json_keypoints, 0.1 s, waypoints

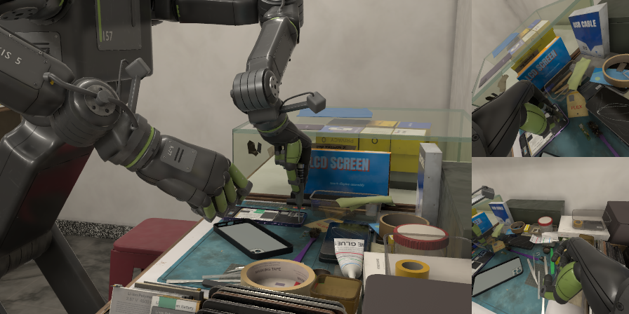R 370 -243 135, 0 65 -76, 100 0 0, 16, tips 17 25 107, 17 69 108, 6 44 74, -10 40 66, -21 39 59. L 430 61 85, 8 2 -100, -25 -97 -4, 2, tips 17 -34 124, 16 -56 126, 6 -45 62, -10 -44 55, -20 -38 54. Base. Camera 609 -901 349, -29 93 -21, 95 30 -1
{"right": {"points": [369.7, -320.7, 227.1, 352.1, -243.3, 135.3, 388.0, -243.3, 135.4], "thumb": [17.2, 25.3, 106.5], "index": [17.2, 68.7, 107.6], "middle": [6.4, 43.8, 74.0], "ring": [-9.6, 40.0, 66.1], "little": [-21.1, 39.1, 59.4]}, "left": {"points": [420.2, 58.2, 204.9, 427.5, 50.3, 84.9, 433.0, 71.2, 85.8], "thumb": [16.9, -34.0, 124.0], "index": [16.2, -55.8, 125.7], "middle": [6.5, -45.3, 62.0], "ring": [-10.0, -43.7, 55.4], "little": [-20.4, -38.3, 54.4]}, "base": [0.0, 0.0, 0.000]}

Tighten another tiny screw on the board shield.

{"right": {"points": [369.7, -320.3, 227.5, 351.1, -242.9, 135.8, 388.1, -243.1, 135.6], "thumb": [17.4, 24.7, 106.6], "index": [17.4, 69.2, 107.7], "middle": [6.4, 44.6, 72.7], "little": [-21.4, 39.5, 59.0]}, "left": {"points": [420.6, 58.4, 212.7, 428.6, 51.4, 92.7, 433.5, 70.8, 93.6], "thumb": [18.1, -52.1, 118.0], "index": [20.1, -36.5, 117.5], "ring": [-10.2, -43.8, 55.2], "little": [-19.9, -38.9, 53.6]}, "base": [-0.6, 0.3, 0.000]}
